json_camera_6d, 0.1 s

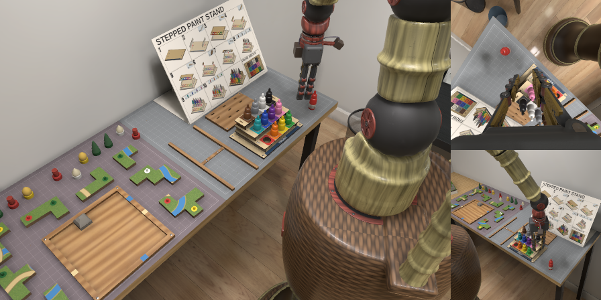R 248 -193 1288, -1 71 71, 5 71 -70, 32. Base. Camera 1722, 0 -69 -72
{"arm": {"position": [0.248, -0.193, 1.288], "rotation": [0.999, -0.026, 0.040, 0.046, 0.708, -0.705], "gripper": 0.032}, "base": [0.000, 0.000, 0.000]}

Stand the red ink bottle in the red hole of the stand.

{"arm": {"position": [0.283, -0.215, 1.318], "rotation": [0.999, -0.033, 0.032, 0.046, 0.718, -0.694], "gripper": 0.032}, "base": [0.000, 0.000, 0.000]}
